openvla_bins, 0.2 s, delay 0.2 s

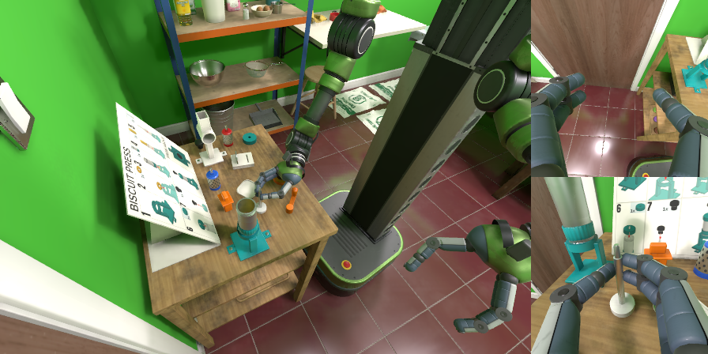R -12 49 731, -77 56 -31, -63 -59 50, 5, tips 0 -12 145, 12 10 146, -12 10 147. L 282 188 397, -74 64 20, -43 -68 59, 82, tips 0 50 146, 12 -49 147, -12 -49 147. Base. Camera 662, 1 -66 -76

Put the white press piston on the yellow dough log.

128 112 106 128 125 124 0 128 128 128 128 128 128 128 128 128 128 128 128 128 128 128 167 128 128 128 128 128 128 128 128 128 128 128 128
